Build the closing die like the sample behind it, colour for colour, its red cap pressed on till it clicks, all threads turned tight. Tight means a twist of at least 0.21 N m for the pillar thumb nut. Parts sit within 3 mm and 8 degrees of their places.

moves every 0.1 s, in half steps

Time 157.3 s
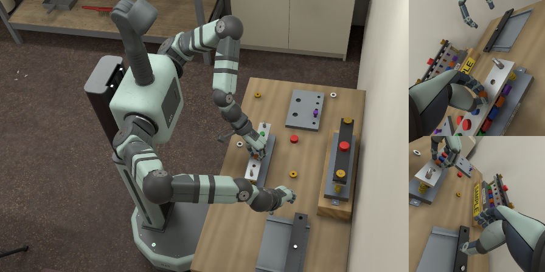C552 R526826428500600500571500571058t513504605i517574605m503575606r490575602e443756406 L510837484498600500414498551014t512475605i520449605m506448605r492465550e494741545

Li500501500r500501503
Lt500494499i500503500m500503499r500500501
Lt501490497i500504499m500505498r500499499
Lt501492498m500504499r500500498
Lt500498500i500501500m500501500r500500499
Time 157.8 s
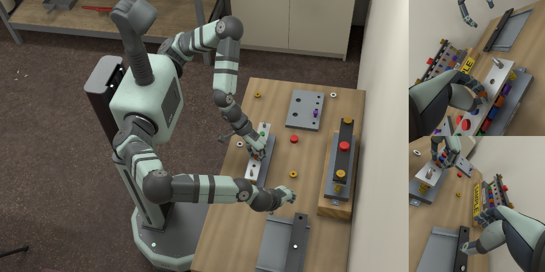C552 R526826428500600500571500571058t513504605i517574605m503575606r490575602e443756406 L510838484498600500414498551012t513474604i520449605m506448605r492465551e495741545

Lt500501500i500499500m500499500r500501501
Lt500502500i499498500
Lt500502500m500499500
Lt500502500i500498500m500498500
Lt500503500i500497500m500496500
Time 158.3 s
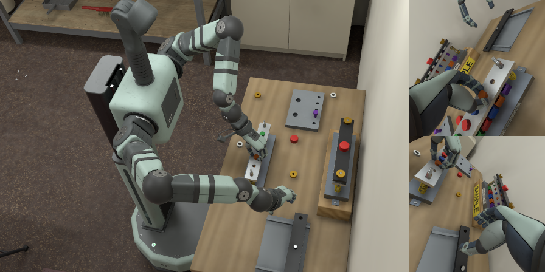C552 R526826428500600500571500571058t513504605i517574605m503575606r490575602e443756406 L510838484498600500414498551017t513476604i519447605m506446605r492466551e495741545

Lt500506500i500493500m500493500r500500501
Lt500506500i500493500m500493500r500500503
Li500494500
Lr500500503
hold
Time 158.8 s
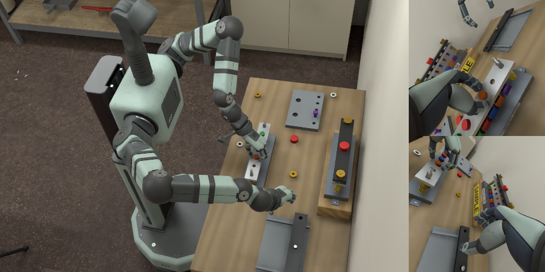C552 R526826428500600500571500571058t513504605i517574605m503575606r490575602e443756406 L510838484498600500414498551031t512483604i520439605m506438605r492466555e495741545

L498496504
L503478508
L514460516
L538464540
L561478565e522500579
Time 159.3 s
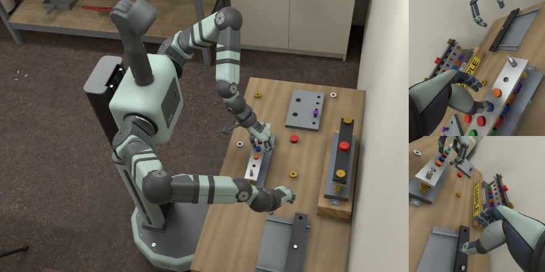C552 R525826428500600500571500571058t513504605i517574605m503575606r490575602e443756406 L516831490498600500414498551032t512483604i520439605m506438605r492466555e495738552

L573492576e526512588
L577502578501500498500e524520584
L576506575
L572508573
L571512575
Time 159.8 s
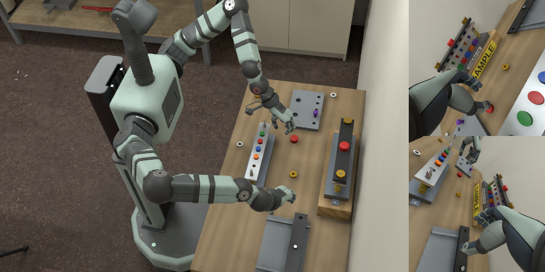C552 R526826428500600500571500571058t513504605i517574605m503575606r490575602e442756406 L537832511498600501414498552032t512483604i520439605m506438605r492466555e500742575

L573514576499500497500
L575516577
L575516577
L572518573
L571520573
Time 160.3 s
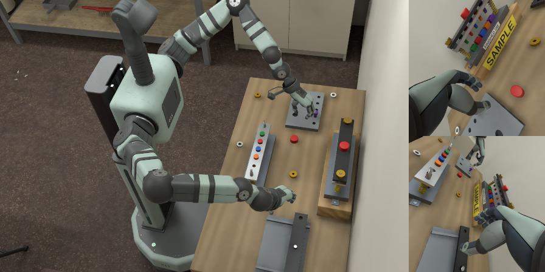C552 R526826428500600500571500571058t513504605i517574605m503575606r490575602e442756406 L558838531499600500414499552032t512483604i520439605m506438605r492466555e501750590

L570522570
L563526566501498498500e512540520
L546524551
L530520534
L515510515
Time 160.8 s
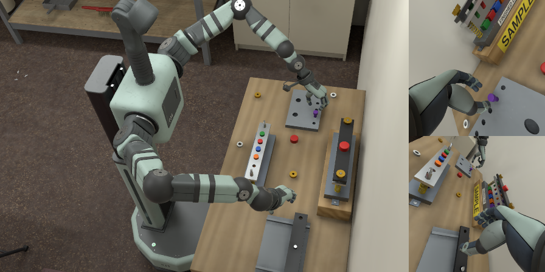C552 R526826428500600500571500571058t513504605i517574605m503575606r490575602e443756406 L572844545499600500414499551032t512483604i520439605m506438605r492466555e504758595

L501502503
hold
hold
hold
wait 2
L498498499
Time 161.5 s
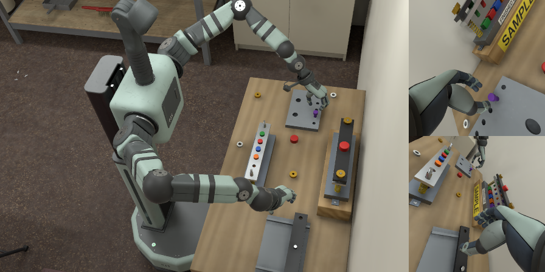C552 R526826428500600500571500571058t513504605i517574605m503575606r490575602e443756406 L572844545500600500414500551032t512483604i520439605m506438605r492466555e504758595

L496498498
L496498498
hold
hold
hold
L496518503
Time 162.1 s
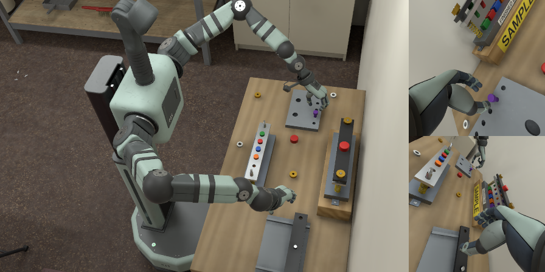C552 R526826428500600500571500571058t513504605i517574605m503575606r490575602e443756406 L571844544500600500414500551032t512483604i520439605m506438605r492466555e504758595

L496538503
L496542503
L497534501
L497520501
hold
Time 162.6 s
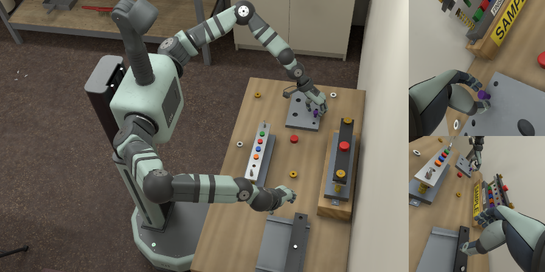C552 R526826428500600500571500571058t513504605i517574605m503575606r490575602e443756406 L571853544500600500414499551032t512483604i520439605m506438605r492466555e506763594

hold
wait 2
Lt500497500i500501500m500502500
Lt500494500i500505500m500505500
Li500508500m500505500
Lt500495500i500505500m500506500
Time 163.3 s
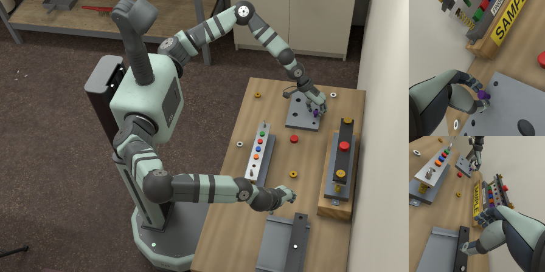C552 R526826428500600500571500571058t513504605i517574605m503575606r490575602e442756406 L571853544500600500414500551026t512480605i520441605m506441605r492466555e506763594

Lt500496500i500505500m500506500
Lt500496500i500504500
Lt500498500i500501500m499501500
Lt501494498i500503499m499503498r500500499
Lt501492498i500503499m499504498r500500497
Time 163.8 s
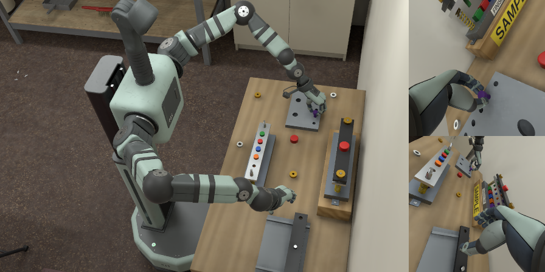C552 R526826428500600500571500571058t513504605i517574605m503575606r490575602e443756406 L571853544500600500414500551015t513475604i520447605m505447605r492466555e506763594

Lt500497499i500502500m500503499
L497494501t500496499i499502500m500503499
L497478501t500495498i499503499m500504498r500500498
L493458496t500494498r500500498
L475446478t500493498i500504499m500505499r500500498
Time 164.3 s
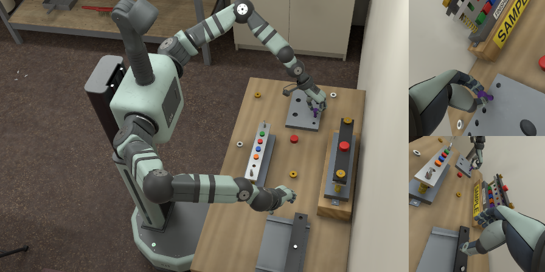C552 R526826428500600500571500571058t513504605i517574605m503575606r490575602e442756406 L571849544500600500414500551013t513474604i519449605m505448605r492466551e505760595

L457442457t500492498r500500498
L444448442500502500500m500505499r500500498
L436454436t500491498r500500498
L436460433500500500500t500492498r500499498
L436464433e495472466
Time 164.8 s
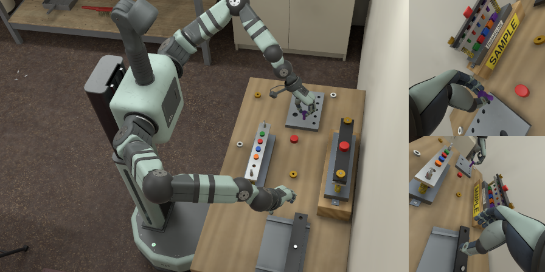C552 R526826428500600500571500571058t513504605i517574605m503575606r490575602e443756406 L556835528500600500414500551012t513473604i520449605m505448606r492466549e501749590

L434466432t499494498
L434468432t499495499i499503499m500504498r500499499
L432470431i499502499
L432474431r500499500
L432474431m500503499
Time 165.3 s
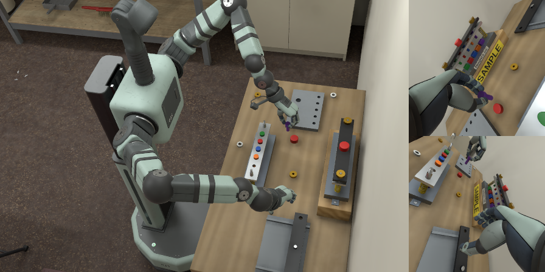C552 R526826428500600500571500571058t513504605i517574605m503575606r490575602e443756406 L538827509500600500414500551013t512474604i519449605m505448605r492464547e498740577

L432476431r500500501
L432480431
L430484430
L430488430e480492429
L430492430
